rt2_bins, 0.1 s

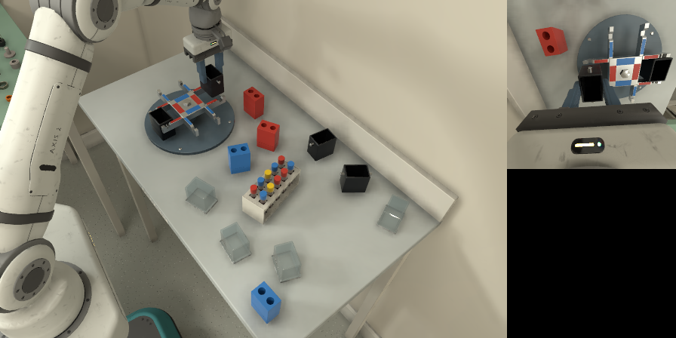R 596 352 124, 0 0 -100, -99 -11 0, 39. Base. Camera 230 -432 818, 33 52 -79, 85 -53 1

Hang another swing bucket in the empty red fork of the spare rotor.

0 129 129 126 128 128 128 185 128 128 128
